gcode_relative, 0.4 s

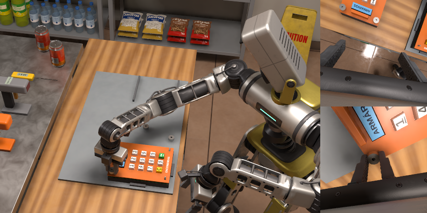R 586 -285 66, 0 0 -100, -48 88 0, 23. L 540 64 234, 33 -27 -90, -64 -77 0, 110. Base. Camera 1146 654 1472, -45 -55 -70, -79 61 3

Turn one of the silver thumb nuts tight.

T1 G91 G1 X0.0 Y0.0 Z0.0 A0.0 B0.0 C34.1 S38.0
